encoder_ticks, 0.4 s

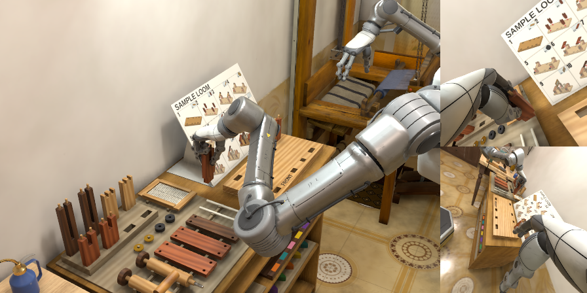R joints 48 51 -19 96 95 -93 -39, 648 -270 1003, 0 0 -100, 13 99 0, 104, tips 9 -10 133, 26 112 135, 6 113 135, -10 43 72. L joints 20 50 -22 120 18 -89 62, 618 394 906, 10 5 -99, -91 -40 -12, 11, tips 16 -36 134, 26 -64 135, 7 -63 135, -11 -47 60. Torso joints 707. Base. Camera -424 1069 1678, 71 -49 -51, -58 -82 -2
2596,2624,1827,3140,3124,992,1605,104,9,-10,133,26,112,135,6,113,135,-10,43,72,2276,2615,1796,3409,2248,1030,2752,11,16,-36,134,26,-64,135,7,-63,135,-11,-47,60,707,0,0,2048

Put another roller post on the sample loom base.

2596,2624,1827,3140,3124,992,1605,104,9,-10,133,26,112,135,7,113,135,-10,43,71,2355,2506,1693,3434,2169,907,2807,0,16,-53,128,24,-55,133,6,-55,131,-11,-47,60,707,0,0,2048
